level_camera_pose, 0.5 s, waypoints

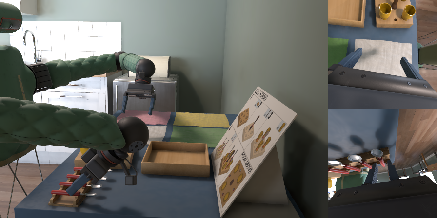R -222 375 743, -70 71 7, -10 0 -99, 28. L -110 300 1293, -14 82 -56, -97 0 25, 109. Base. Camera 419, 0 22 98, 100 -2 0
R444594436430571507490500401028 L473575573486582444403500525109 B500500500

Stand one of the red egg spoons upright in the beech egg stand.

R440598436
